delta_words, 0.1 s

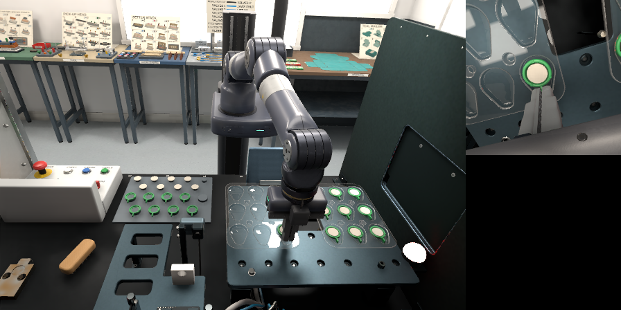R 142 486 416, 0 100 0, 100 0 4, 1. Base. Camera 646, 2 56 83, 100 -4 0

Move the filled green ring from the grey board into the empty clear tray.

R down 4 tipaway 0 close 1 B500500500
